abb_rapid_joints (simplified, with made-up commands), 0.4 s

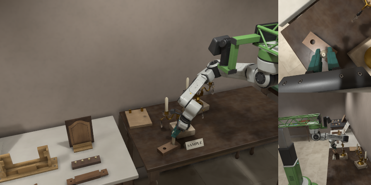R joints -5 76 -112 111 -138 64 70, 550 408 888, 23 41 -89, 88 -48 1, 19. Torso joints 510. Base. Camera -653 1020 1947, 83 -27 -49, -33 -94 -3
MoveAbsJ [-5.5,76.5,-111.8,111.4,-138.2,64.1,70.3], v10, fine, tool0;
g_MoveTo 19.3;
Set_torso [510.3];
Set_base [0.0,0.0,0.0];

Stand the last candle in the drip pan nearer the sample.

MoveAbsJ [-5.2,77.9,-110.3,112.9,-136.3,65.2,70.0], v40, fine, tool0;
g_MoveTo 14.2;
